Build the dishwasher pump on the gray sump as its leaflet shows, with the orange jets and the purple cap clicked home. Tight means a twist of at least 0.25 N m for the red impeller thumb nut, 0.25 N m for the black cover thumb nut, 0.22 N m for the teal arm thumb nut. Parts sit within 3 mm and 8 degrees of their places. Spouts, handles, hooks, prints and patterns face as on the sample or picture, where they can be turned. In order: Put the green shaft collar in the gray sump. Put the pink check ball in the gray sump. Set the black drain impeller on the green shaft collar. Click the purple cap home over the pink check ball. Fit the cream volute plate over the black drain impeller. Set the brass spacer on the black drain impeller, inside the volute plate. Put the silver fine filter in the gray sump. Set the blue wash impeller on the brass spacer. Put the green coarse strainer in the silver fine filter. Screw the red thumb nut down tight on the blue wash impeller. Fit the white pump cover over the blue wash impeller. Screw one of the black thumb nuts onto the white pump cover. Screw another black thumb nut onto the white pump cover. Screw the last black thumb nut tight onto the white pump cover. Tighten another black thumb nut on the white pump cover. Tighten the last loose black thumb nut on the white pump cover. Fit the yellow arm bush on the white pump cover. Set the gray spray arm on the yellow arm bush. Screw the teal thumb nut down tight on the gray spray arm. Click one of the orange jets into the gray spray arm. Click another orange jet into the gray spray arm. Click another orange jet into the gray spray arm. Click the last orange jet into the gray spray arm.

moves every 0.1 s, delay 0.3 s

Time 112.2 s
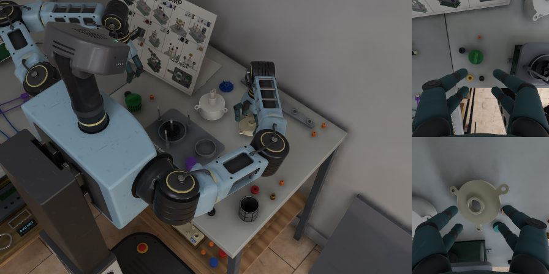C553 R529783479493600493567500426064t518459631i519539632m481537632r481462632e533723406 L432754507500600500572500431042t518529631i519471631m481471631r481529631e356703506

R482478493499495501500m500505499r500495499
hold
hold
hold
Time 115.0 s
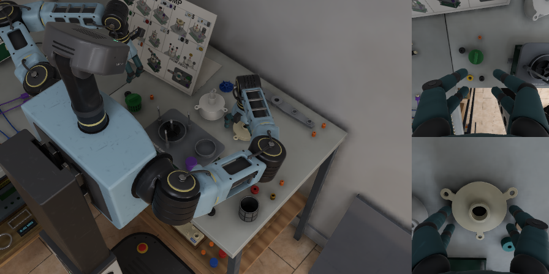C553 R526800481500600500574500433097t518443631i519557632m481557631r481443631e530730406 L432754507500600500572500431042t518529631i519471631m481471631r481529631e356703506

Rt500511500m500488500r500512500
Rt500510500i500490500m500490500r500510500
Rt500501500i500496500m500499500r500501500
Rt500504501i500490502m500495501r500505501
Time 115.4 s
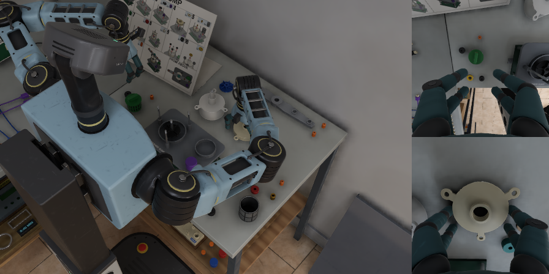C553 R526800481500600500574500433085t518450631i519552631m481548631r481452631e530730406 L432754507500600500572500431042t518529631i519471631m481471631r481529631e356703506

Rt500507501i500484502m500491501r500509501
hold
Rt500512500i500483500m500490499r500509499
Rm500494499r500506499
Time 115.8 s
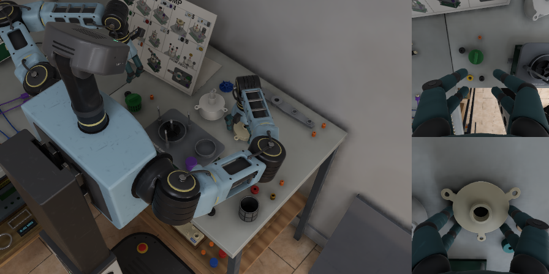C553 R526800481500600500574500433084t518450631i519551632m481541632r481459632e530730406 L432754507500600500572500431042t518529631i519471631m481471631r481529631e356703506

hold
Rr500502500
hold
R500496498
